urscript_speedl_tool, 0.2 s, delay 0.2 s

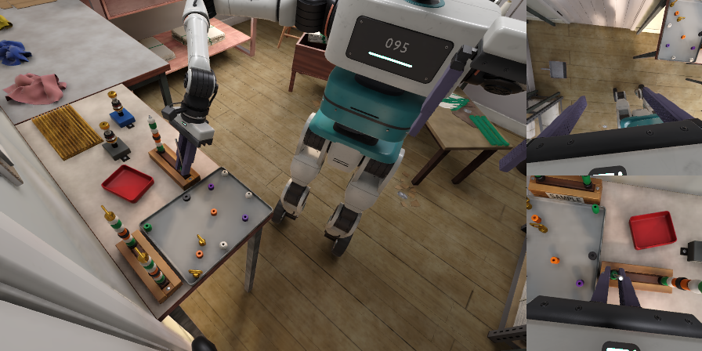R -190 609 484, -26 93 -27, -72 0 70, 18. L 338 274 294, 0 100 0, -87 0 49, 128. Base. Camera 667, 6 79 61, 100 -8 0

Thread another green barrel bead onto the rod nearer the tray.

speedl(in_tool([0.000, 0.000, 0.000, 0.00, 0.00, 0.00]), a=5) # right
rq_move(194) # right
speedl(in_tool([0.000, 0.000, 0.000, 0.00, 0.00, 0.00]), a=5) # left
rq_move(0) # left
set_base([0.000, 0.000, 0.00])
